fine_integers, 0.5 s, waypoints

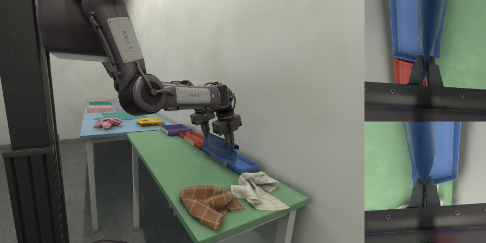R 570 -149 115, 31 0 -95, 95 -1 31, 3. L 571 31 114, 31 0 -95, -95 0 -31, 6. Base. Camera 58 -721 365, 43 88 -21, 90 -44 3
56953,-14945,11534,20630,20443,3225,335,57060,3135,11426,-20515,20552,-3253,635,0,0,0

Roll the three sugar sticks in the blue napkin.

63542,-14972,11039,20057,19841,4209,260,63634,2954,11017,-19904,19962,-4199,142,-5,5,-2
